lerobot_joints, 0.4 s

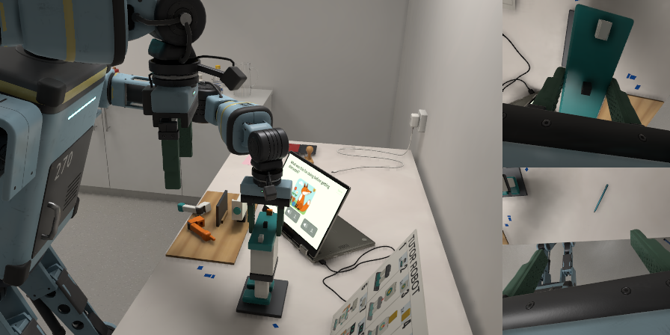R joints 3 134 30 103 132 -88 30, 406 -345 491, 0 0 -100, 0 -100 0, 110. L joints 102 2 -91 63 86 -85 142, 543 -22 197, 0 -1 -100, -99 17 0, 53. Torso joints 467. Base. Camera 519 -991 757, -1 92 -39, 100 2 1
{"right_j1.pos": 2.9, "right_j2.pos": 133.7, "right_j3.pos": 30.2, "right_j4.pos": 103.2, "right_j5.pos": 132.4, "right_j6.pos": -87.7, "right_j7.pos": 30.2, "right_grip.pos": 100, "left_j1.pos": 102.5, "left_j2.pos": 2.1, "left_j3.pos": -91.3, "left_j4.pos": 63.2, "left_j5.pos": 85.7, "left_j6.pos": -85.4, "left_j7.pos": 141.6, "left_grip.pos": 49, "t1.pos": 466.5, "forward.pos": 0.0, "left.pos": 0.0, "turn_left.pos": 0.0}

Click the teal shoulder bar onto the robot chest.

{"right_j1.pos": 3.3, "right_j2.pos": 133.7, "right_j3.pos": 30.3, "right_j4.pos": 103.1, "right_j5.pos": 132.5, "right_j6.pos": -88.0, "right_j7.pos": 30.2, "right_grip.pos": 100, "left_j1.pos": 103.5, "left_j2.pos": 2.1, "left_j3.pos": -92.7, "left_j4.pos": 63.6, "left_j5.pos": 86.9, "left_j6.pos": -85.0, "left_j7.pos": 142.1, "left_grip.pos": 64, "t1.pos": 465.7, "forward.pos": -0.1, "left.pos": 0.1, "turn_left.pos": 0.0}
